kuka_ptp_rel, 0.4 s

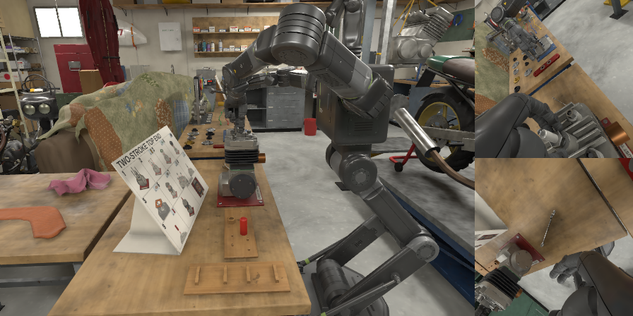R joints 102 71 -108 81 -33 89 -101, 411 -303 263, -26 97 0, 2 1 -100, 66, tips 15 6 124, 24 87 125, 6 88 126, -10 40 66, -21 39 59. L joints 126 36 -120 113 130 -39 -28, 382 37 265, -1 1 -100, -9 100 1, 23, tips 15 -28 124, 24 -65 126, 6 -67 125, -10 -41 66, -21 -40 59. Torso joints 295. Base. Camera 364 1035 499, 3 -94 -33, -100 -3 -2

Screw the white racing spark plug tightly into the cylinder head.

R: PTP_REL {A1 0.08, A2 -0.03, A3 0.02, A4 0.18, A5 -0.05, A6 -0.11, A7 0.20}
L: PTP_REL {A1 6.55, A2 -2.53, A3 -6.63, A4 3.77, A5 -5.41, A6 7.39, A7 14.92}
L: GRIP(19.8)
L: SET_thumb({thumb_x -0.2, thumb_y 6.8, thumb_z 2.2})
L: SET_index({index_x 1.6, index_y -1.7, index_z 0.6})
L: SET_middle({middle_x 0.0, middle_y 5.0, middle_z 1.2})
L: SET_ring({ring_x 0.0, ring_y 1.0, ring_z 1.0})
L: SET_little({little_x 0.0, little_y 1.0, little_z 1.0})
